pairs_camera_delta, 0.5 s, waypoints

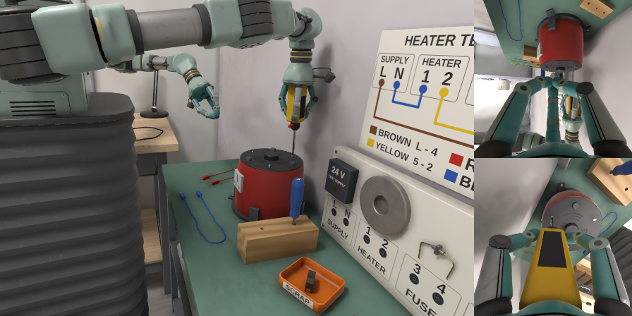R 174 -127 859, -1 93 37, -93 12 -34, 40, tips 0 -31 146, 19 16 145, -27 6 146. L -75 -149 989, 49 82 -29, 40 9 91, 0, tips 0 7 146, 6 -4 147, -7 -4 147. Base. Camera 481, 5 -93 -35

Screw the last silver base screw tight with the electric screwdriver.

R: position x=-1 y=-4 z=-2 rotation rx=+0.0 ry=-4.0 rz=-2.2 grip=-15 thumb thumb_x=+1 thumb_y=+33 thumb_z=-16 index index_x=-27 index_y=-31 index_z=-26 middle middle_x=+24 middle_y=-11 middle_z=-12 | L: position x=-1 y=-1 z=+0 thumb thumb_x=+0 thumb_y=-5 thumb_z=-2 index index_x=-5 index_y=+3 index_z=-3 middle middle_x=+4 middle_y=+2 middle_z=-3 | base forward=+0 left=+0 turn_left=+0.0
